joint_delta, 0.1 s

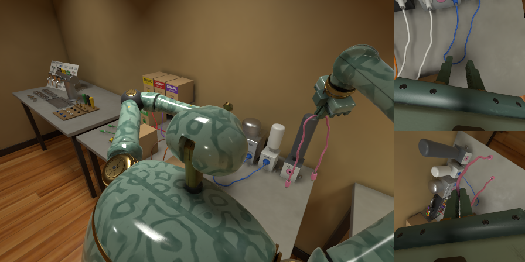R joints 152 33 -97 84 141 -105 134, 563 -157 480, 53 14 -83, -60 -62 -50, 5. L joints 135 47 -111 121 107 -72 72, 529 152 218, 45 -20 -87, -41 -91 0, 28. Torso joints 221. Base. Camera -120 -172 732, 70 50 -51, 60 -80 4

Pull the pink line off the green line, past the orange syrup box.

R500500500500500500500495 B500500500
